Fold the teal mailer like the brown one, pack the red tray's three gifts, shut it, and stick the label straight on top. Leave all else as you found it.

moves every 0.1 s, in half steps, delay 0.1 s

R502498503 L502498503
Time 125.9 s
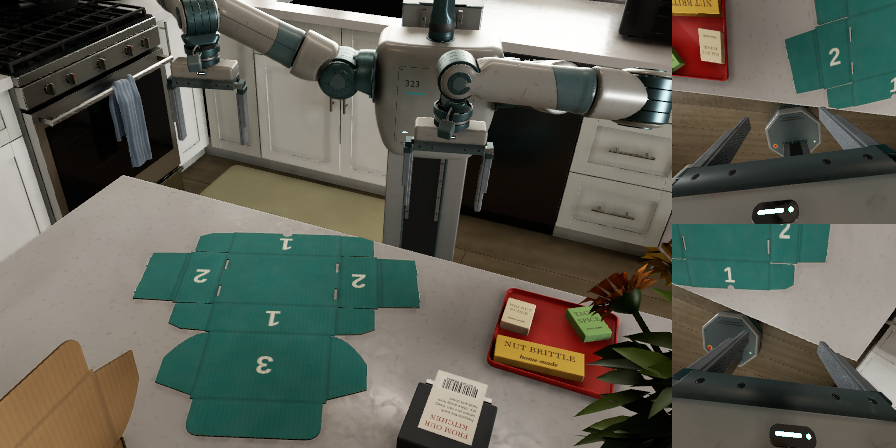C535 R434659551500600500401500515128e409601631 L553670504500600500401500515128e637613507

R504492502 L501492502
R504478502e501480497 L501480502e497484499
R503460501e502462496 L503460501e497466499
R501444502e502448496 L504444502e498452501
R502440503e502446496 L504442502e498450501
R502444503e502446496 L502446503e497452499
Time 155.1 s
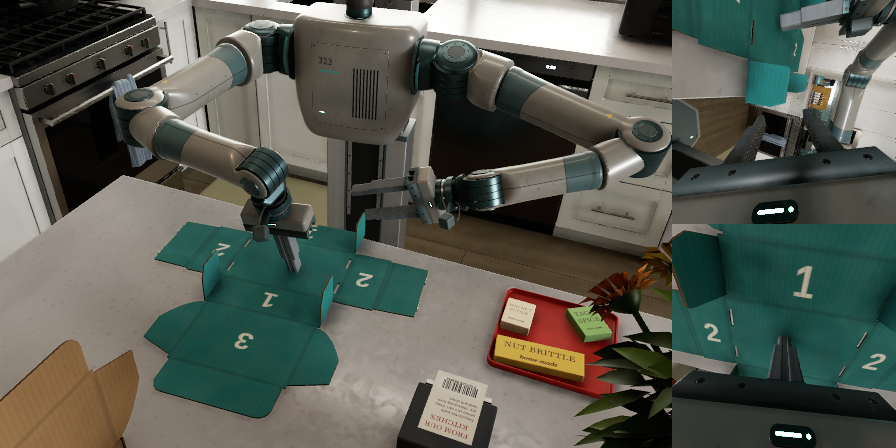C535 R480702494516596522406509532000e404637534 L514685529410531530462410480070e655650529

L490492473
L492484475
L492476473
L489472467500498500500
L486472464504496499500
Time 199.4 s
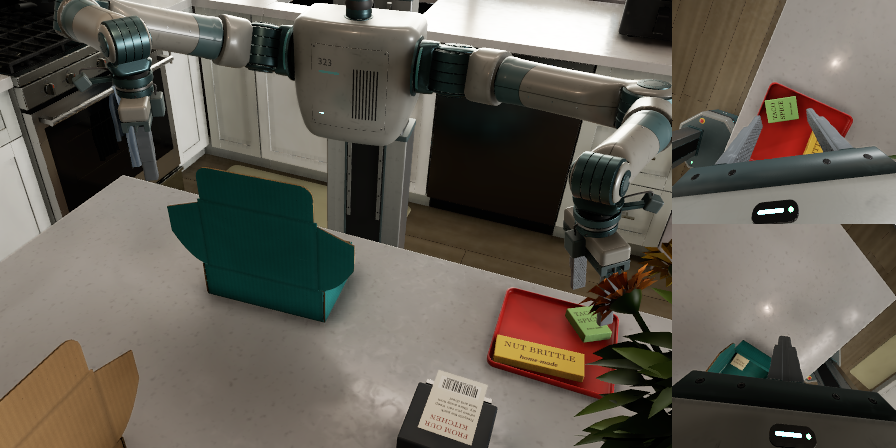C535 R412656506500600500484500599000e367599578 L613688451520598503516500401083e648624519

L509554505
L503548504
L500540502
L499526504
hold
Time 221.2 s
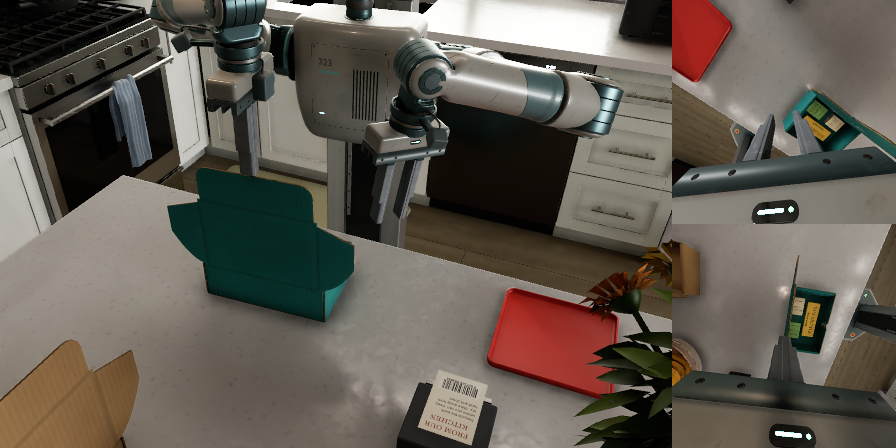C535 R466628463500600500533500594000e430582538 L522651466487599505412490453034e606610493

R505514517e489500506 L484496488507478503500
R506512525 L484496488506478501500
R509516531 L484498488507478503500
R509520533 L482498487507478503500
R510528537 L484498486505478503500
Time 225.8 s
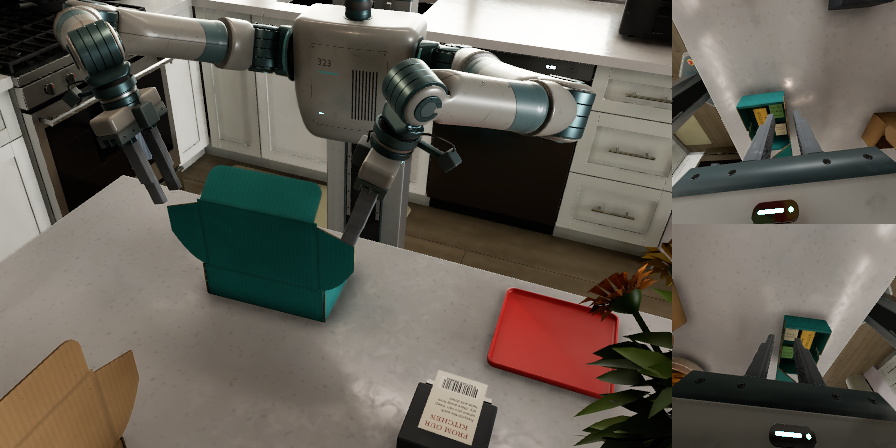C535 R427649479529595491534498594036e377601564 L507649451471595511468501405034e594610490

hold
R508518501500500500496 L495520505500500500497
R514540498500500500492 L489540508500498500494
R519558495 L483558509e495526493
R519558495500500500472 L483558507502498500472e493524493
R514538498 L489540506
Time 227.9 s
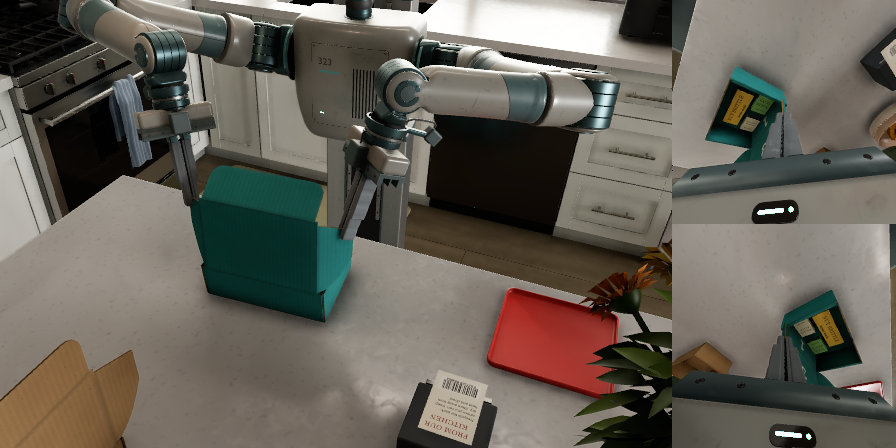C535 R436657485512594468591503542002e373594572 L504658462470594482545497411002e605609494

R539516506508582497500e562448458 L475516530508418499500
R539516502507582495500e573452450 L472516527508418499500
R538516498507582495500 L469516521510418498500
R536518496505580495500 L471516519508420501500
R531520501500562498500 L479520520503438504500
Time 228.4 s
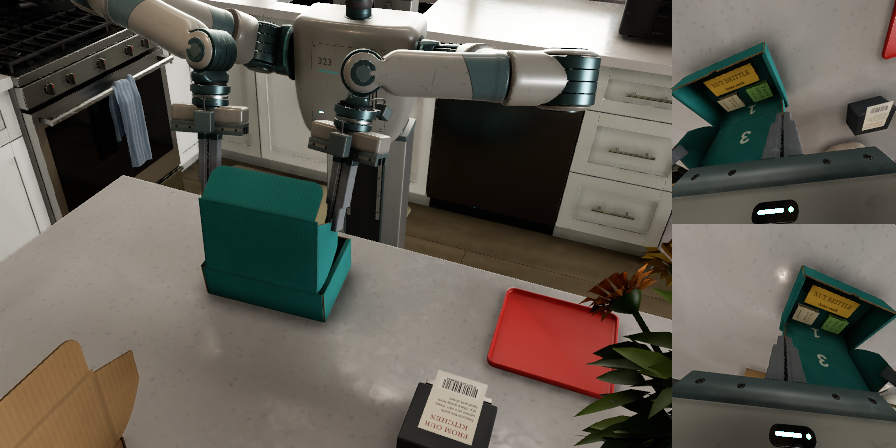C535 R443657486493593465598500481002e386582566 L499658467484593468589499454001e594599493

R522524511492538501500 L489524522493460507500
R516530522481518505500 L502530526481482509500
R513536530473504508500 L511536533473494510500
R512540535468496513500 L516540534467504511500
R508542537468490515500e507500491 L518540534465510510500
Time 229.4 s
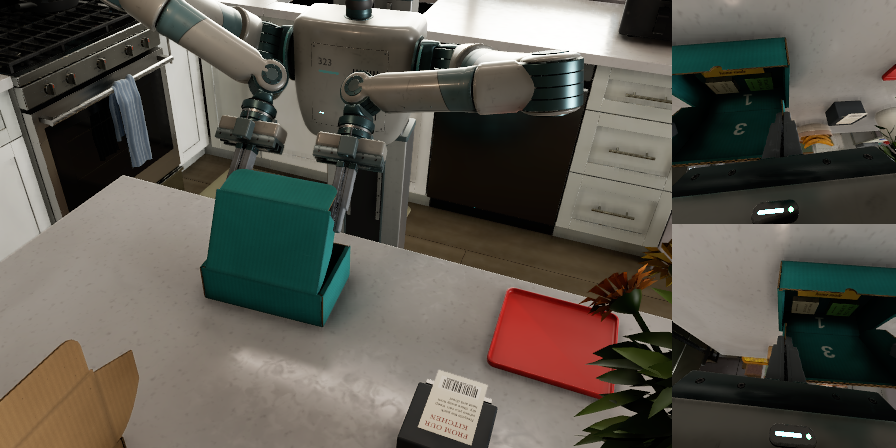C535 R449666495473567431592496461002e397577559 L500667477478567429596503473001e589601492

hold
hold
R500508502506500497500 L500508502
hold
hold
L500504502508500499519
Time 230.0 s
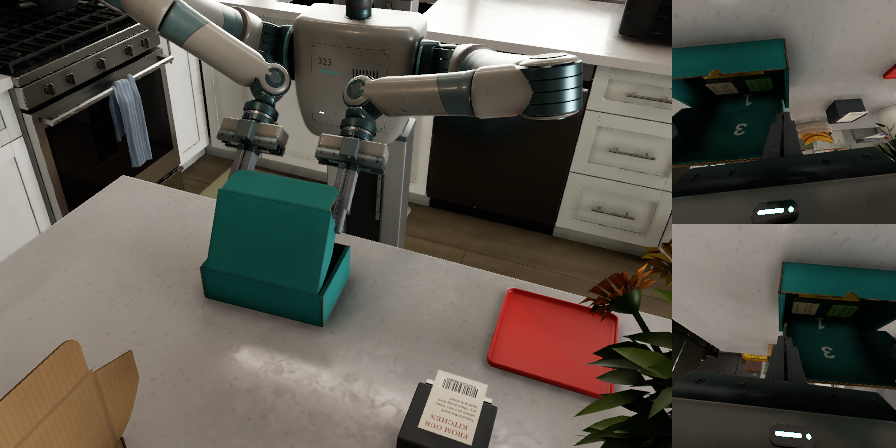C535 R450667495473566430592496461002e398577558 L500667478478566428596503473001e589602491

L500500502
L503486504506504497500e511484508
L506476511503506495500e514476512
L510466523503506495500e516470514
L517460528512504496500e528466520
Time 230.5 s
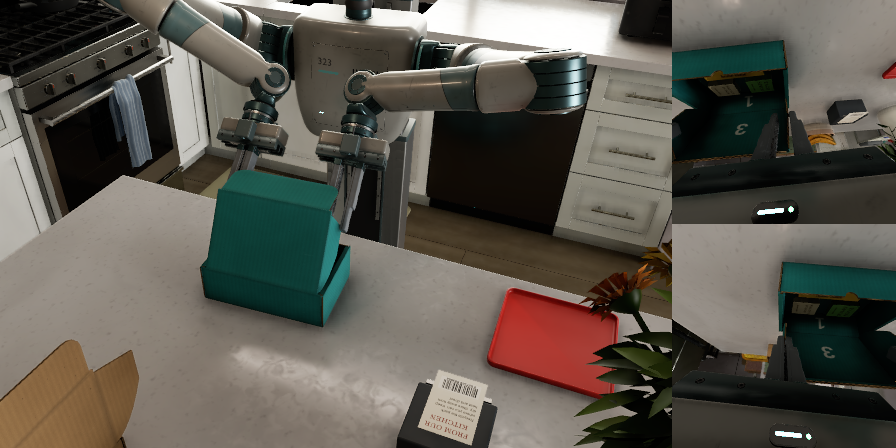C535 R450667495473566430592496461002e398577558 L500666479477569431596502471020e590599492

L538456512530504495500
L557452491552506496494
L550444470566510497500
L520432462573512498494
L484428464571512499500
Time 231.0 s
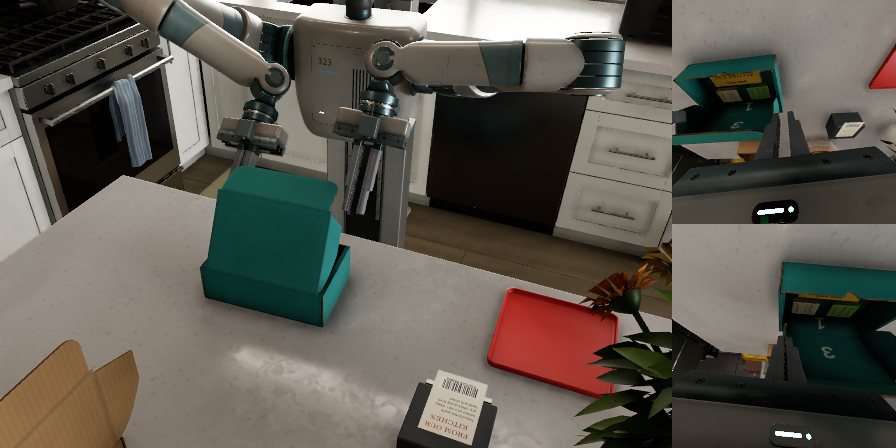C535 R450667495473566430592496461002e398577558 L509656478478587456594508468007e607595499

L455430473566512497500
L424452494557510499500
L403474512544508499493
R500508502 L395498525532506499500
L403514528524504498500e399506478
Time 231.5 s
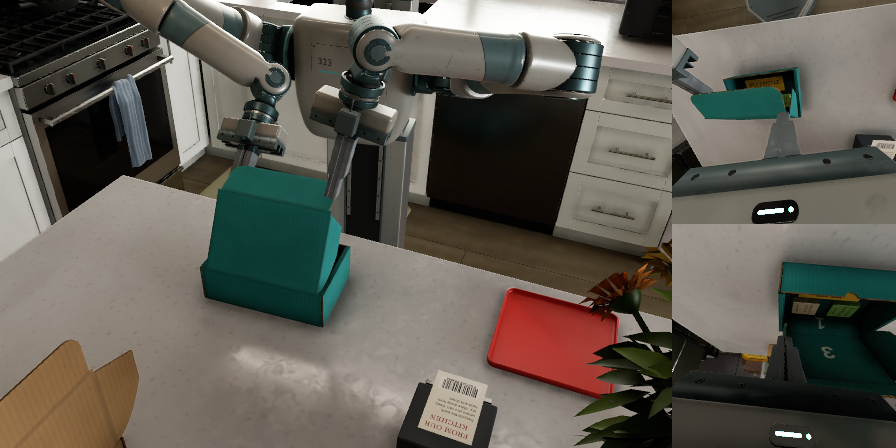C535 R450667495473566430592496461002e398577558 L496645475477597499592521467000e596595495

L433530525514502500500
R500508502506500497519 L466542518
R500506502 L490534512
R500500502506500499500
R501484506504496501500
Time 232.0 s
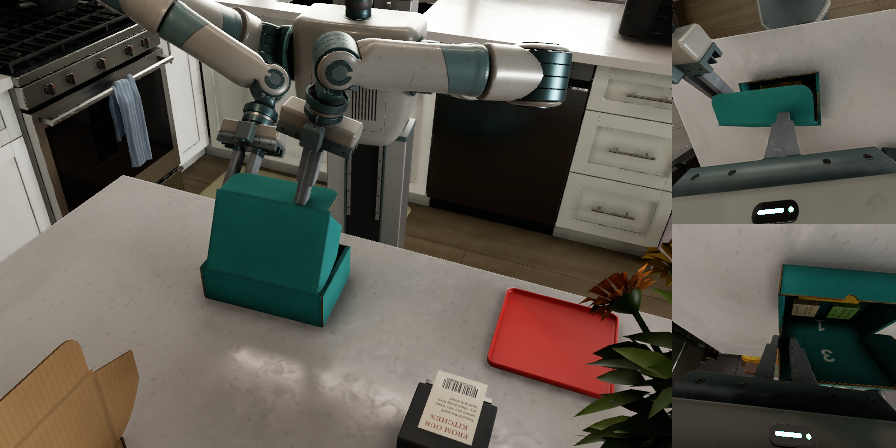C535 R450668495473567431592497461021e398577558 L485651479477597508592524468000e583597492

R502476514504492501500
R506466523506492499500
R505460532510494496500e485464547
R479460534521484491500e446466590 L501510508496500503500
R450462532532472485503e395490630 L505514515492498503500
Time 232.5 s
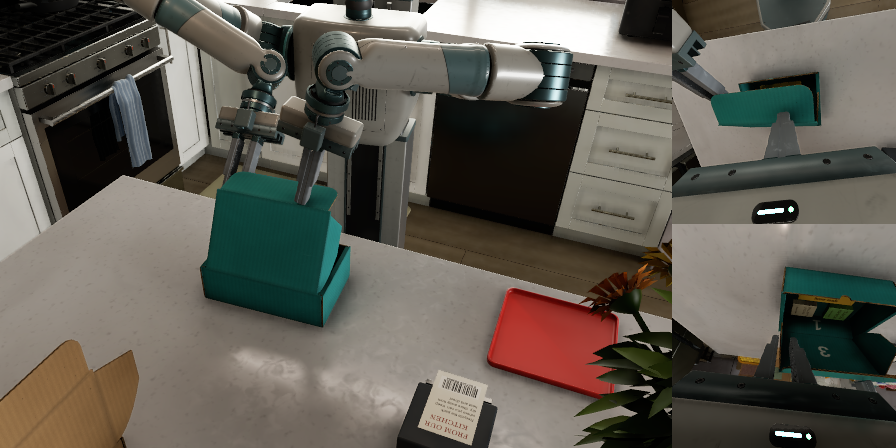C535 R450662499477571434594498465021e396573563 L486651479477597507592524468000e583597492

R440468516539462478500e378522633 L506522523488496504500
R450476494540456473500e398544597 L509526529486496504500
R473484468538454474508e425568538 L509528529485496505500
R488488447540454473500e451584484 L513532528485496506500
R503496433540452473525e480588438 L513534528485496506500
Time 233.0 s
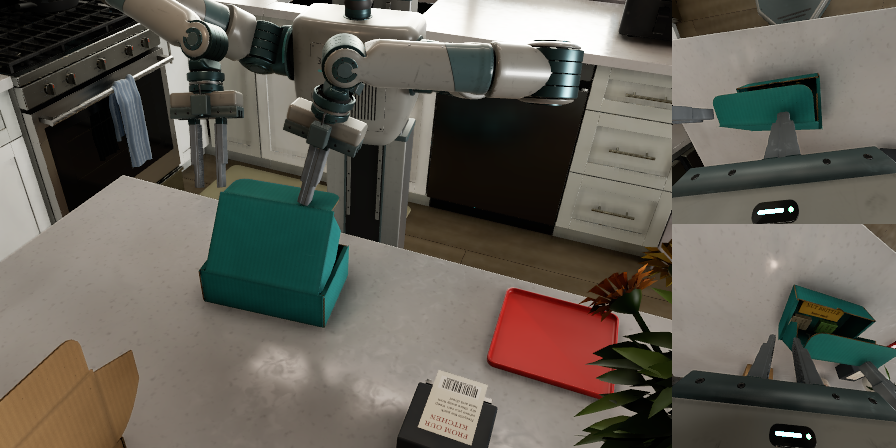C535 R441657499506588454599489491032e376576585 L487655484474597498592524468000e588596493

R520506422543452475500 L513534528485496506500
R539516413541452475531 L512530522488496504500
R552522409539456476500 L508520515492498501500
R561526411535460476519
R570534418529466479500
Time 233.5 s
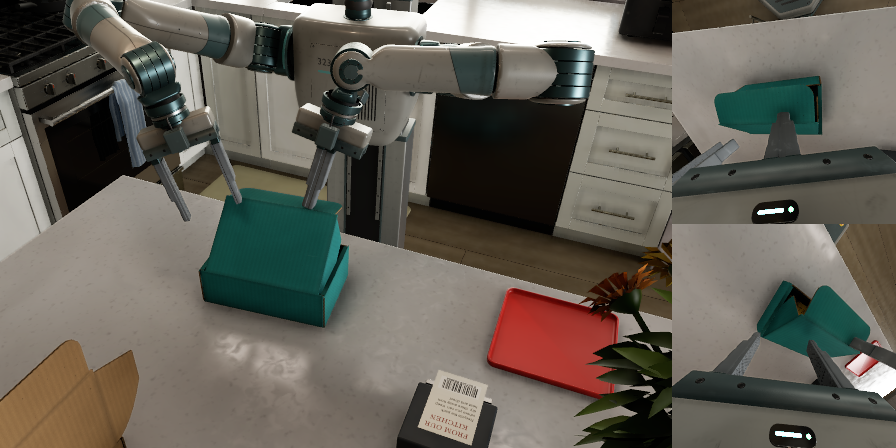C535 R446659481533594490593469518103e380593565 L488660489471595488592524468000e593597494

R582540428524470484510
R595548438516478489500
R599554450511484494506
R591556461508490497500 L504502499500500500500
R572558472504494499500 L505500503
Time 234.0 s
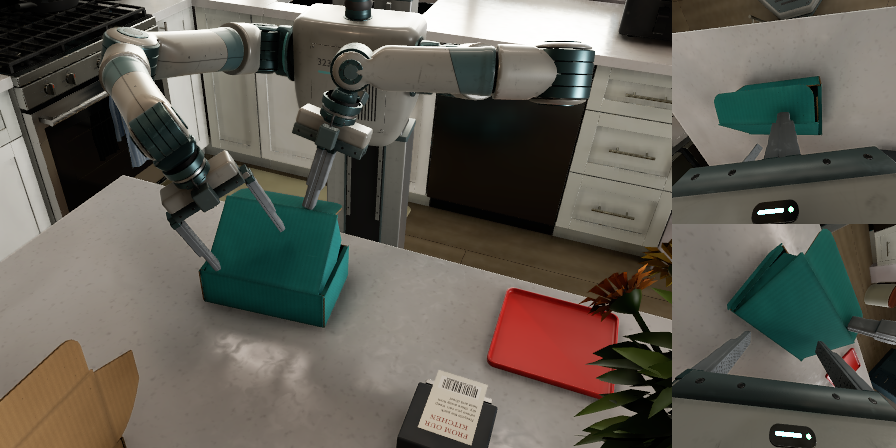C535 R464669467543590513585456529122e402607539 L488660489471595488592524468000e593596494

R546558486501498504500 L504494512
R524554496497502507500 L501492530
R509534503497502507500 L498502561
R501514506 L495516582
L497530571
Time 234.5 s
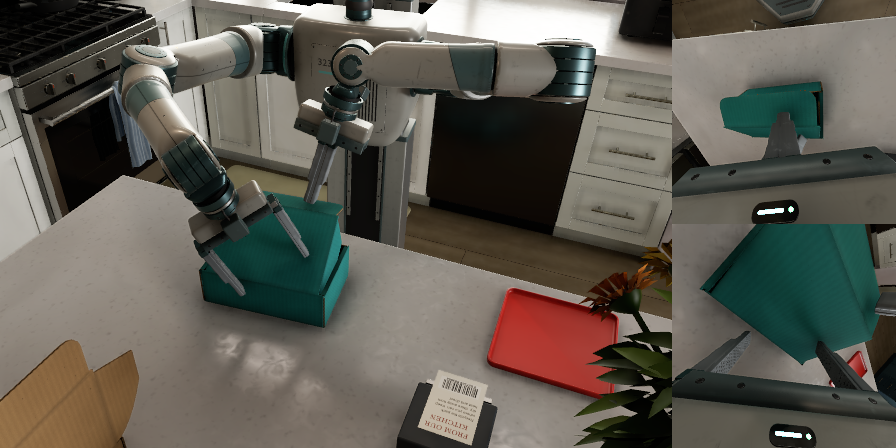C535 R473679464540590514585457530122e411614533 L488660495471595488592524468000e593595494

L499534545
L501526520
L499514508
hold
hold
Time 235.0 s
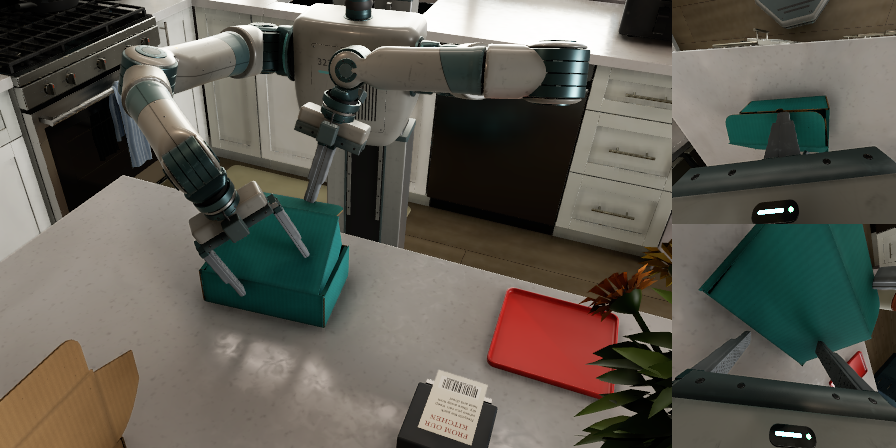C535 R473680464541590514585457530122e411614533 L488666502471595488592524468000e591596494

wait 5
R502502498498506502500 L493508493500496500500
R506502497498512502500 L488516486500494500500e487506494
R508502499498514502500 L487526480498494500500
R506500501500514500500 L488530478496496501500
R505500503498510502500 L492532477494498501500
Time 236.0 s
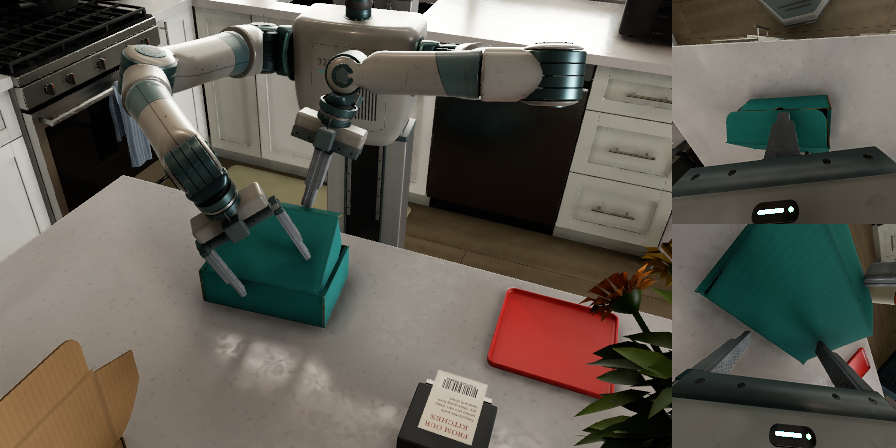C535 R473680463541590512587457526122e411614533 L487668500471595487592524470000e589597493

L492530477494498503500
R501498504499500504500 L492530477494498503500
R501500504499498504500 L493528479494498503500
R501504506497494509500 L496530486
R501506508498492511500e519488495 L497530496
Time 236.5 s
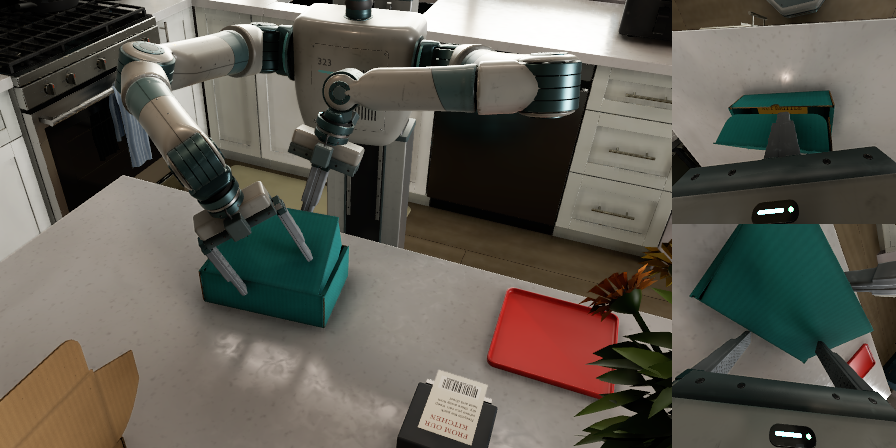C535 R474680464540591510588459523122e410612534 L485675495470594484593524471000e588601491

R504508510496492513500 L501530506
R503508508496492513500 L502528510
R503508508496494515500 L504524512
R501510508496494515500 L504518514
R501510508496492515500 L511502520
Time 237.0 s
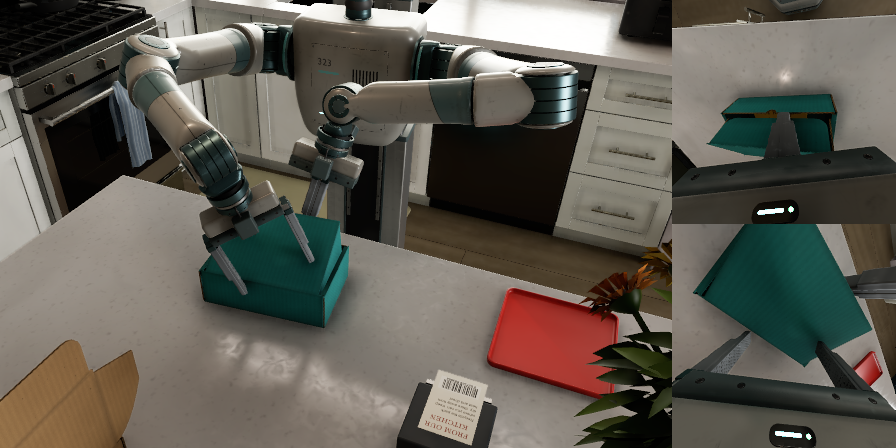C535 R474681464532594509590466527122e413609533 L485681496470594483593524471000e587605490

R501512506494490515500 L522482525498496502510e517486507
R501512506495492517500 L547458515499488506507e553478518
R501514506493494519500 L573444498500478510500e592480528
R501514508493496521500 L598442478500470514500e624492539
R501514506493498521500 L610452464501466516508e637508547
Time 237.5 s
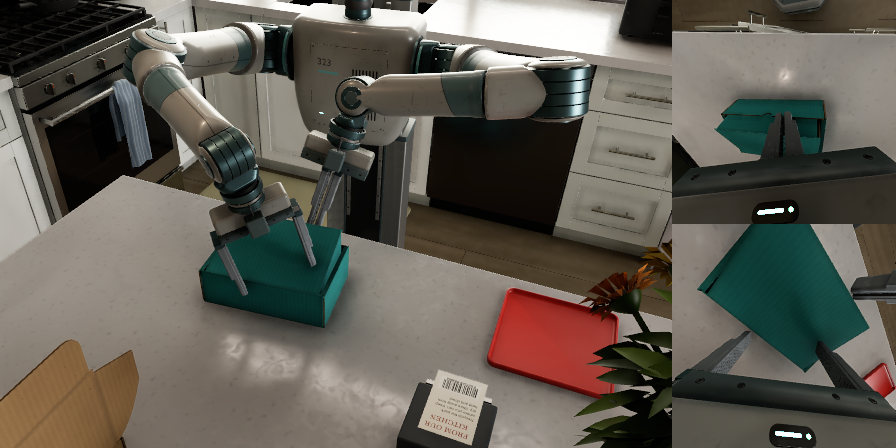C535 R475683465522597508592477533122e416606532 L492677498468593480593527476004e595602492

R501514504493498519500 L614464455501464518500e642524554
R503512504493500517500 L618474451499462518504e644534562
R503512504494500515500 L619480446499462518500e637540569
R502510502494500513500 L619484444499460518500e629544574
L612486439501460518500
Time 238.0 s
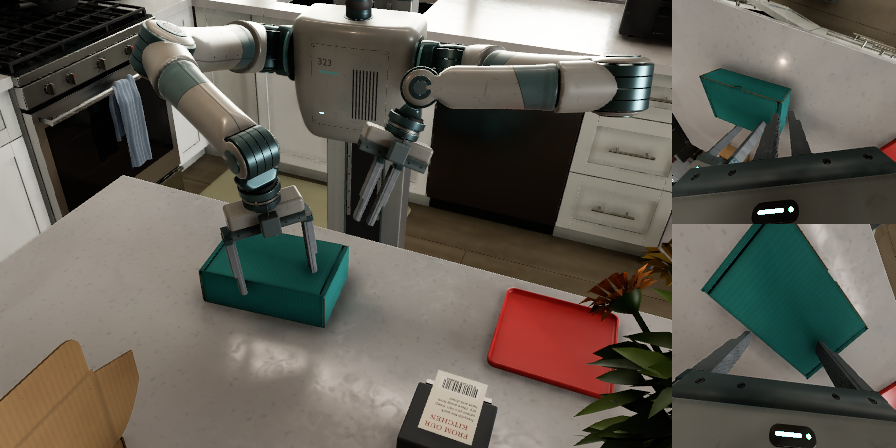C535 R475685465509600503594490534122e420602532 L516669489462588471592540501016e626606505

R500504502 L605488432499460518506
R498484502502496500500 L591490423499460516500
R492462503503494495484 L579494414499460516504
R480450511503500495500 L566496404499460518500
R463452524502514498475 L553498398499460518503e521520519
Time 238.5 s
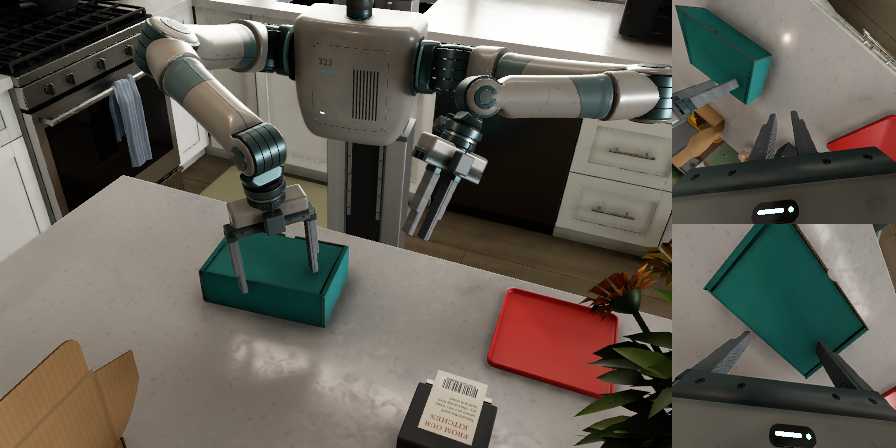C535 R475683465507600503593492536110e421601532 L538667473461583459581552527026e647616519

R451464538500526502500 L539500388499460518500e504514501
R442472546499536504479 L527504380499458518504e490510485
R439478548499540506500 L520508371499458518500e477508473
R439480548501540506479 L515510366497458519504e468506465
R441480550501540506500 L513510366497458519500
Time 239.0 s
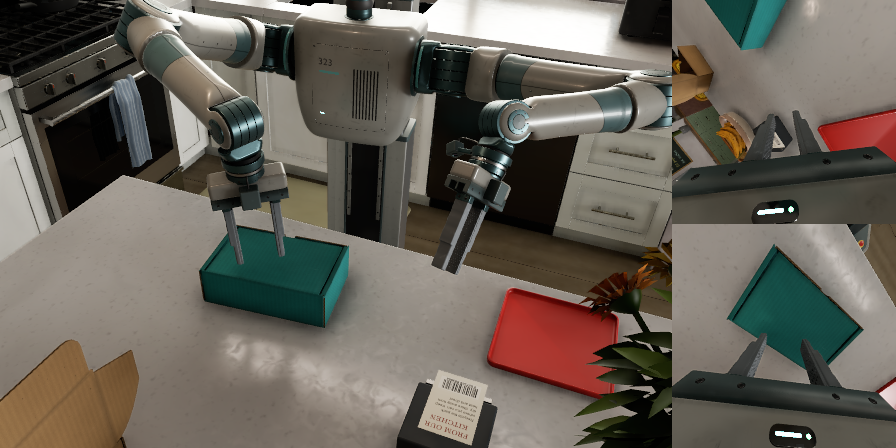C535 R465676472507600501598493518064e411593539 L547668448463577448561562549033e648620520

R441480550501540506479 L513508366497458519503
R441478550501542506500 L511508367497458521500
R439480550501542506478 L510508375497462519500e448512452
R441480550501540506500 L506504412498472514500e460508464
R445482547501536506500 Le476502479
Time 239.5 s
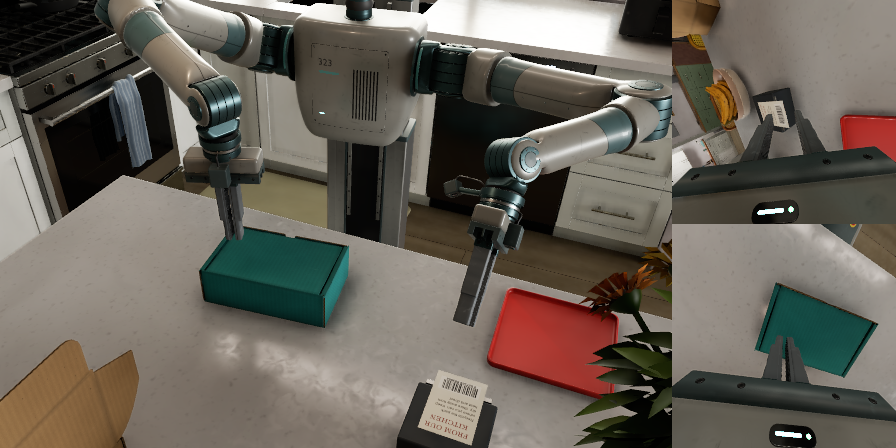C535 R453672482503600500599497488000e402585549 L550671419470572438534569564040e640622511

R461486535501526504500 L498496490
R479490522
R493496509500506502500 L498498502
hold
hold
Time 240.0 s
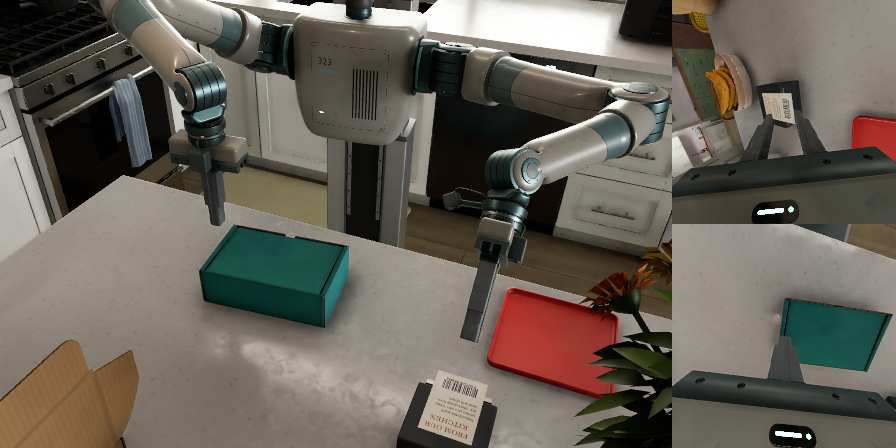C535 R445669488500600500595500470000e397580556 L551671414472571435528571565040e638622509

hold
hold
hold
hold
R498498502
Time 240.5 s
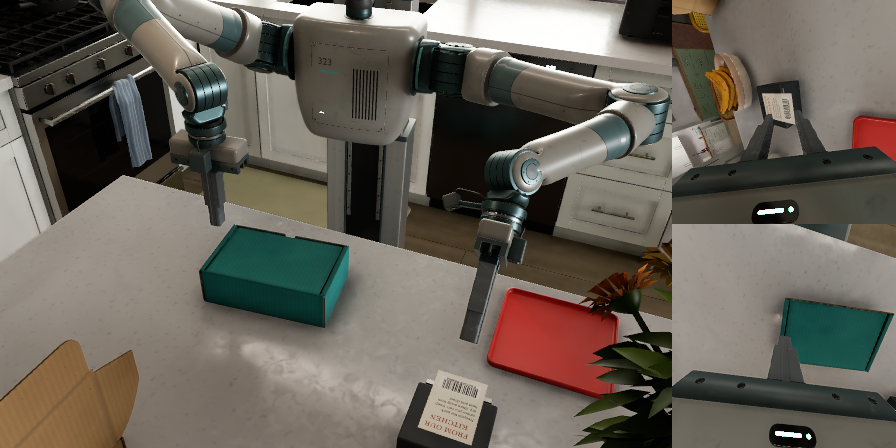C535 R445669488500600500595500470000e398580556 L551671413472571435528571565040e637622509

R496498503 L499496504
hold
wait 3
L496522490500500500497
L493546479
R498500502 L489564469500498498500
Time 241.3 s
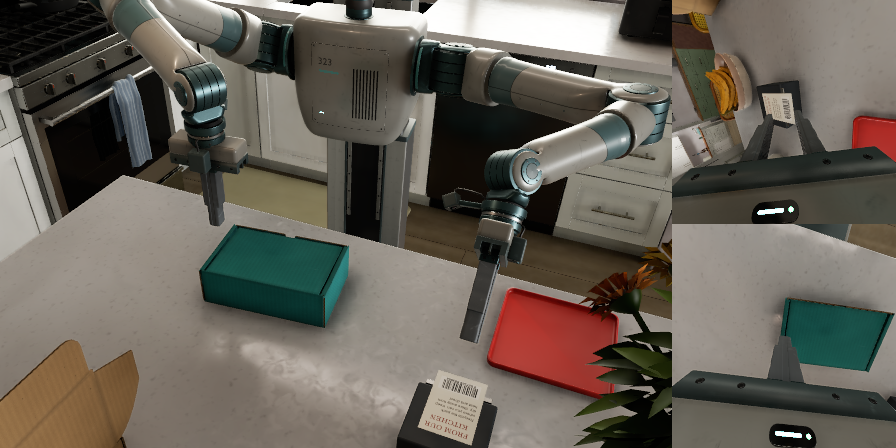C535 R445669488500600500595500470000e397580556 L551672413472571435528571565037e637622509

L486560466
L484542462498498500500e463516472
L482524462498498500493e463508473
L483500468e466498477
L488486476500500500486
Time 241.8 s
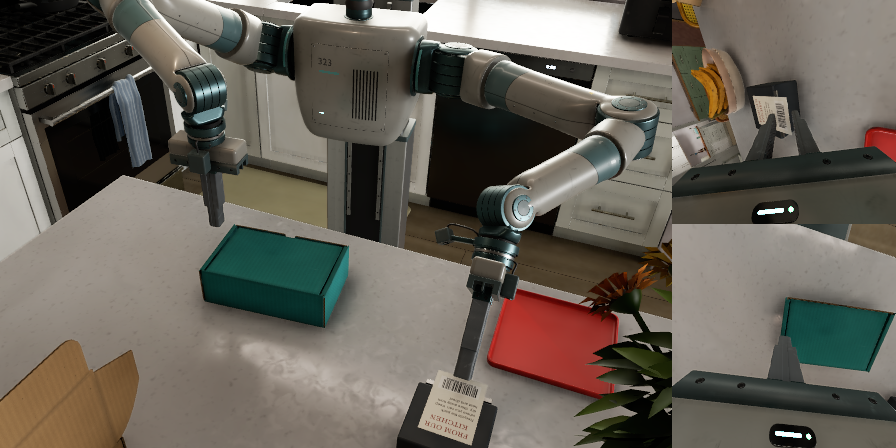C535 R445670488500600500595500470000e397580556 L548683405473571435527571565030e631626504

L492476485
L494476487498500500491
L495490495
L497504496500500500494
L501500506
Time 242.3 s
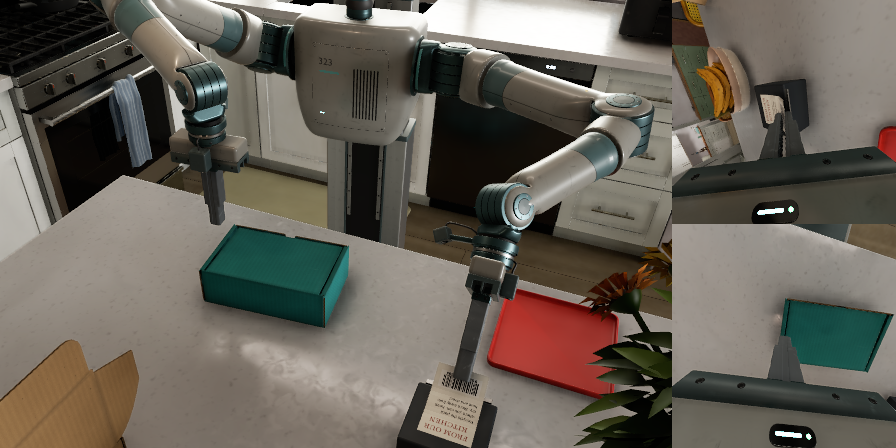C535 R445669488500600500595500470000e397581556 L547680402473571435527571565006e628625502

L504494514
L505484517
L505472517
L505456517
L503448520
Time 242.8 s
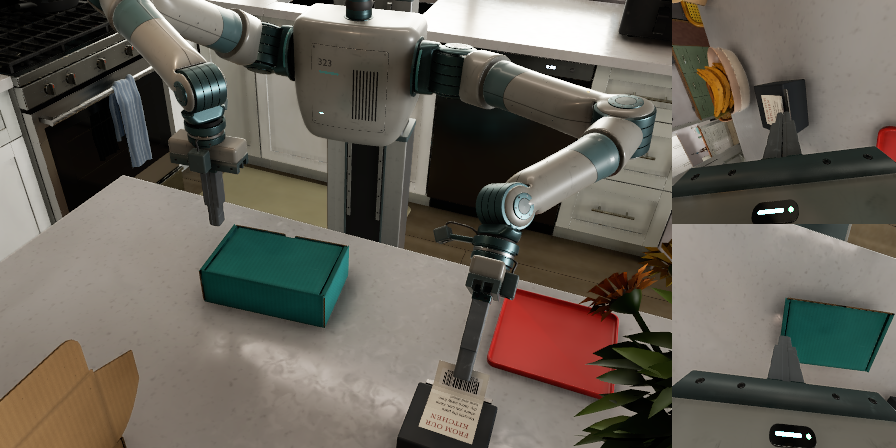C535 R445669488500600500595500470000e397580556 L547679403472571435527571565000e630625503

L506438523e508470509
L508430527e512466514
L511420533e512466514
L512416535
L508436525
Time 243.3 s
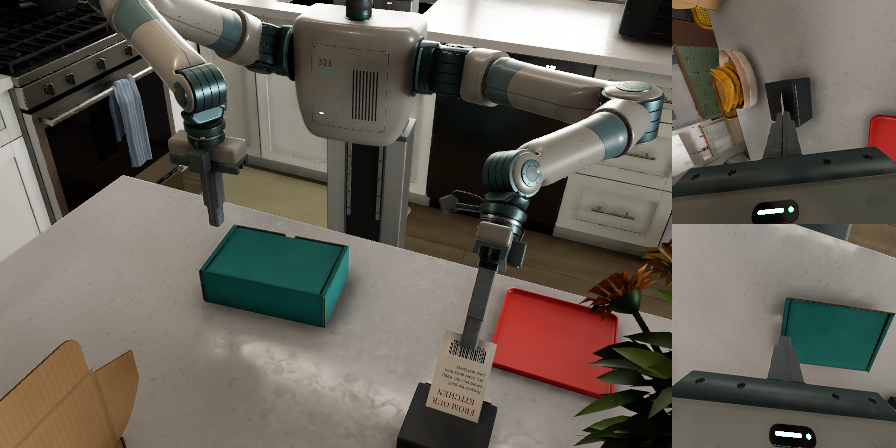C535 R445669488500600500595500470000e397581556 L549666408472571435527571565000e633619506

hold
hold
hold
hold
L476494528500514500500
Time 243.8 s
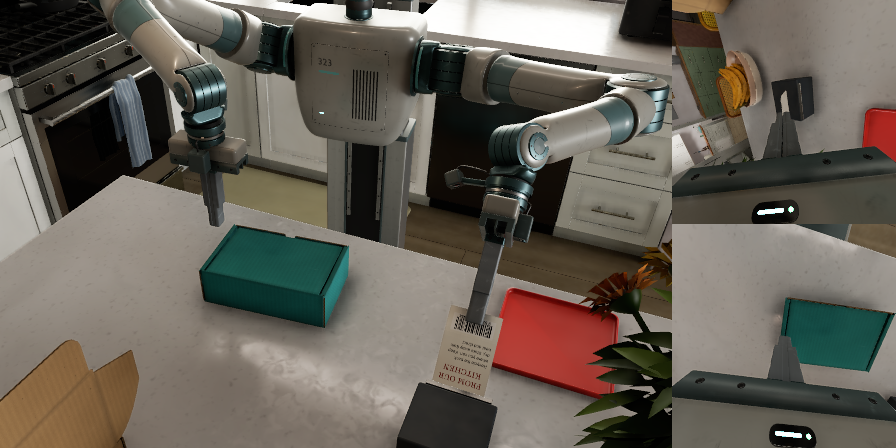C535 R445669488500600500595500470000e397581556 L550659410472571435527571565000e635617508

L454490552500530500500
L436488571500542500500
L431488576500544500500
L429490576500546500500e502500502
L429490576500546500500e500498500
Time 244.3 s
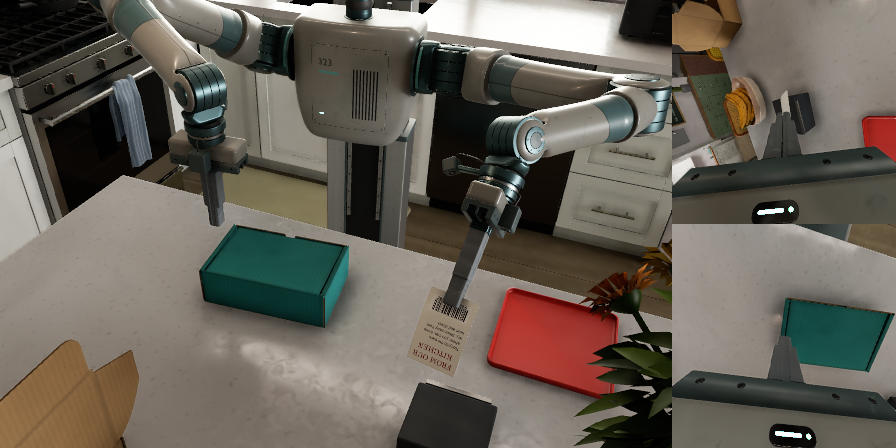C535 R445669488500600500595500470000e397580556 L542657420460571442540571559000e637617510

L431490578500546500500e498498498
R498498502 L433488578500544500500
L434488580500544500500
L434488580500546500500
L432488580500546500500
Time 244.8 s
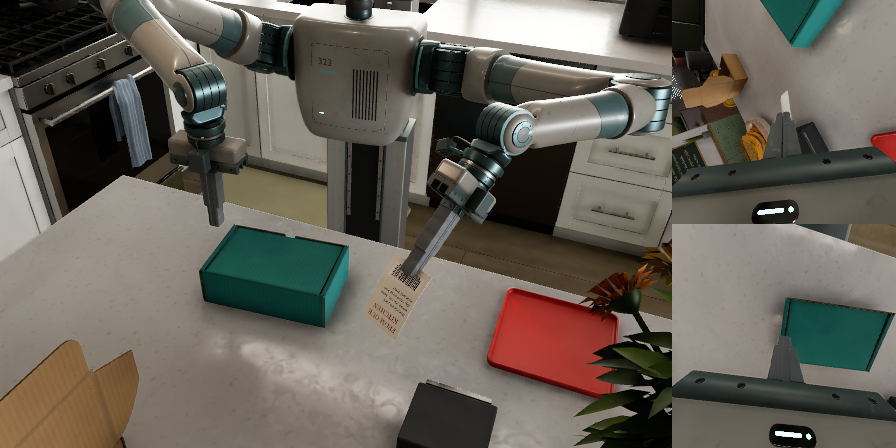C535 R445669488500600500595500470000e397580556 L527656436444571458557571542000e637617510

L432490580500546500500
L430492580500546502500
L428494578502546502500e466500475
R498498500 L419498578502544500500e452498467
L409502575500544500500
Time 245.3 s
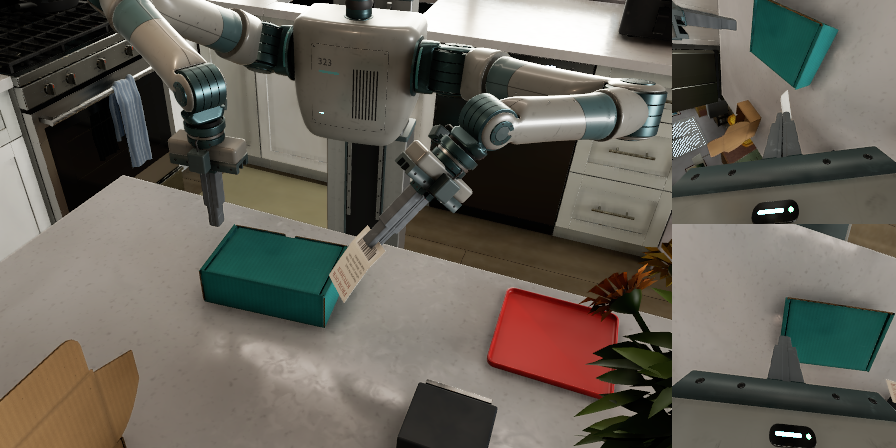C535 R445669488500600500595500470000e397580556 L513654452432571479568571521000e633618506

L398508573500544500500
R498500502 L390512572500546500500
L386514571500546500500
L386516571500544500500
L388514571500544502500
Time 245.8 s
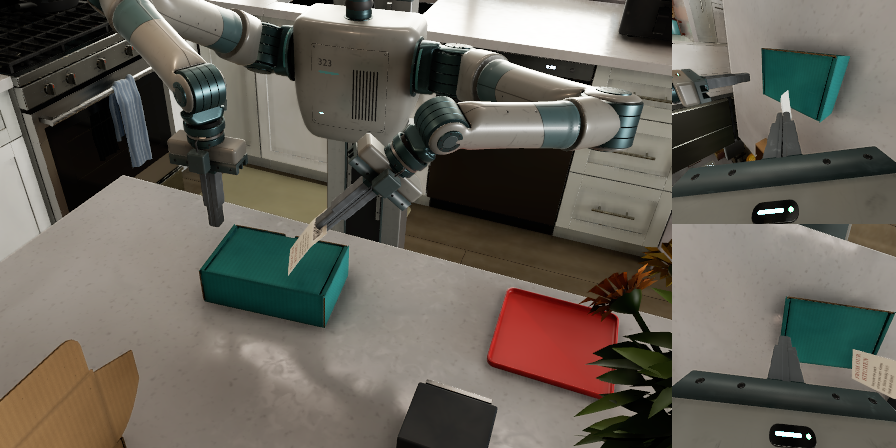C535 R445669487500600500595500470000e398581556 L491656467430571502571570497000e617619497

L397514567500540502500
L427510548500530502500
L460504527
hold
hold
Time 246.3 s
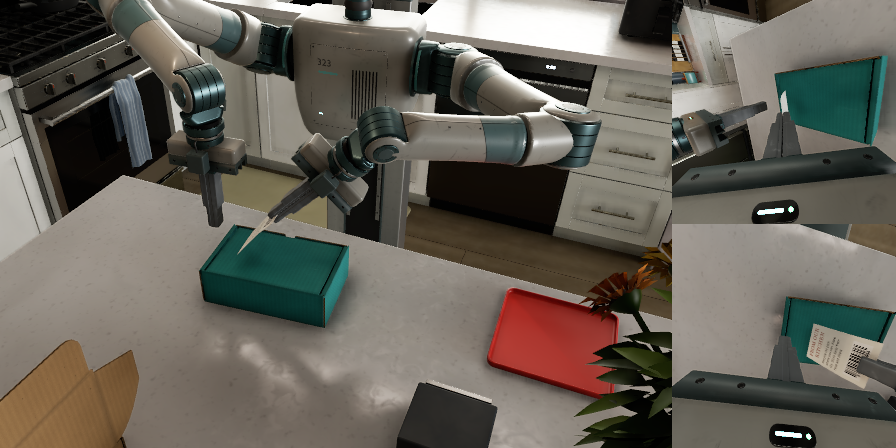C535 R444670487500600500595500470000e398581556 L472659479432571521568571479000e599623489

hold
hold
hold
hold
hold
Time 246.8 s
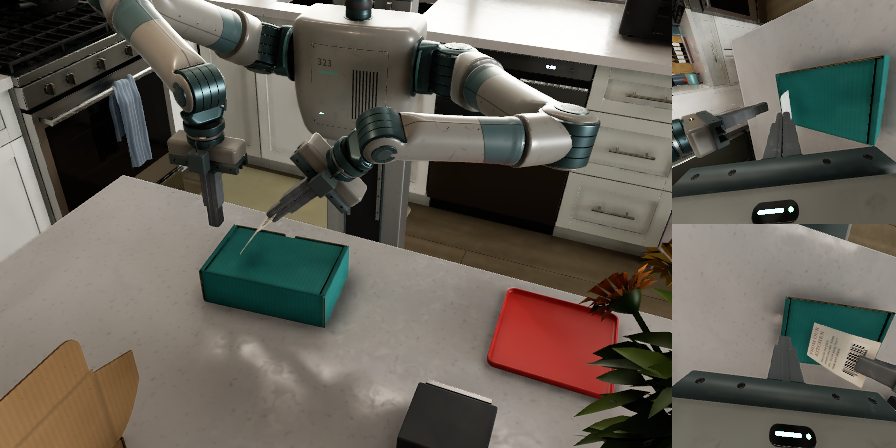C535 R444669487500600500595500470000e398581556 L472659479432570521567571479000e599623489

hold
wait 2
L503518504e502508500
L507538503501500504500e510524500
L518552499501500506500
R504500501 L527554494504500510500
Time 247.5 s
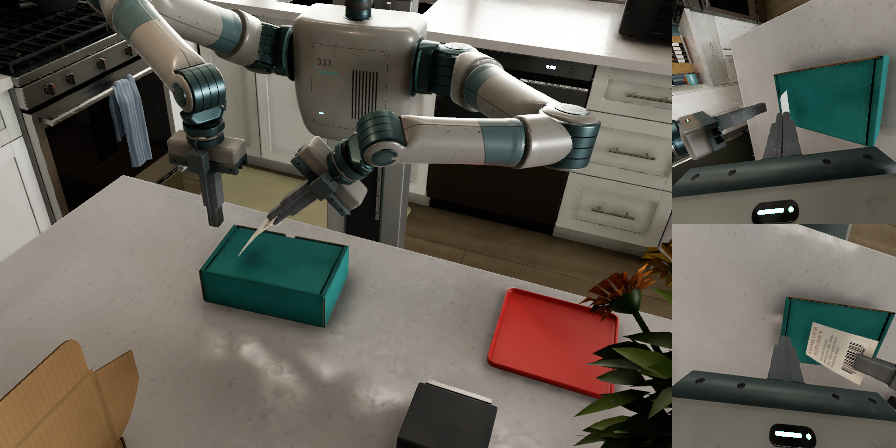C535 R444669487500600500595500470000e398581556 L472662479432570521567571479000e599624489

R521510495500498500500 L535554490504500514500
R543522489e533510468 L537554490505500519500
R560532484e546514458 L535552492505500521500
R566534483e550516456 L531550493505500521500
R566536483e550520456 L522542497507500519500
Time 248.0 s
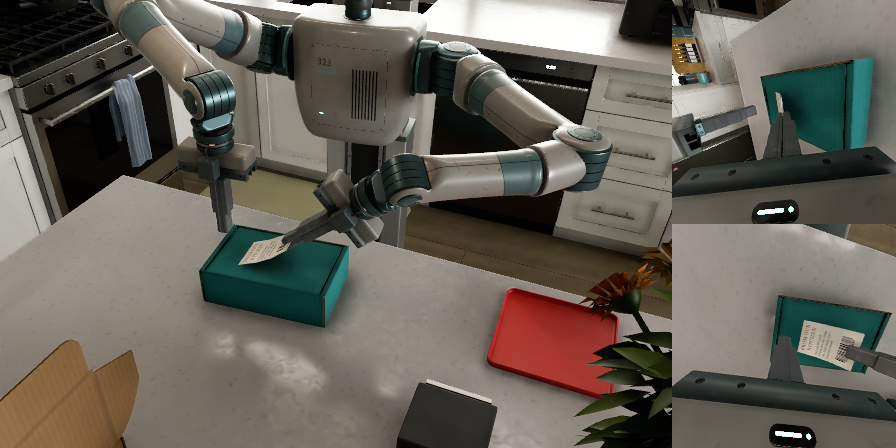C535 R450673486500600500596500471000e402581552 L479674477425562523559579482000e609637492

R562536484 L514534498505500515500
R547542488 L506520501
R531546493
R514538498
R504522501 L498498502500500500514
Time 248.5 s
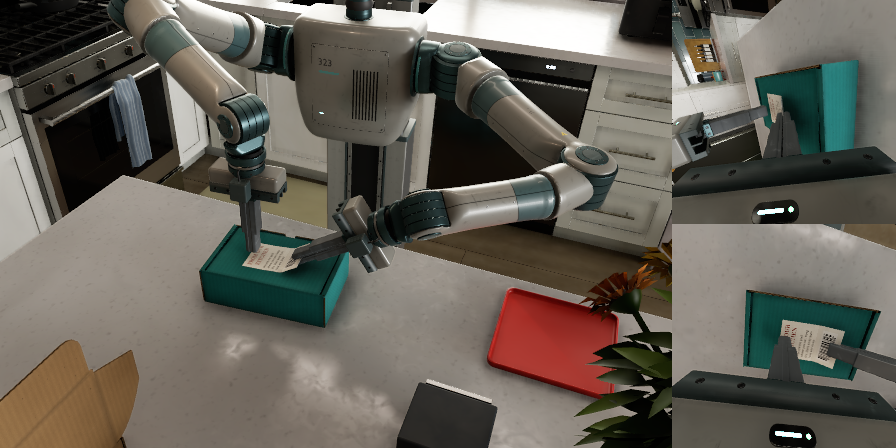C535 R462682482499600500596501471000e411585544 L482681476419553525551585484000e614647495

R500508502 L497494505
L495490505500500500510
L506488501
L521490495
R500508502 L542488487
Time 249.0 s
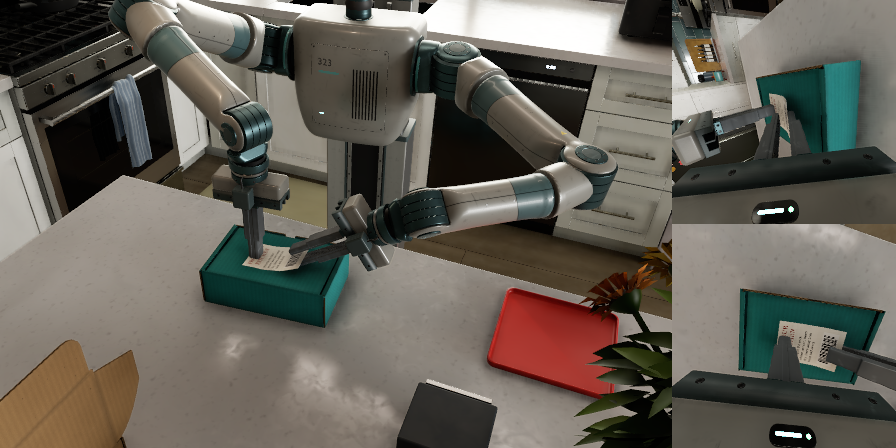C535 R463684482500600500596500471000e411587543 L482680476419553525550585484016e614646495

R498510502 L562486482500500498506
L578472479497500492500
R498508502 L583458477496500486519
R502494502 L583444475495500479500
R510480500 L581436475494500477529
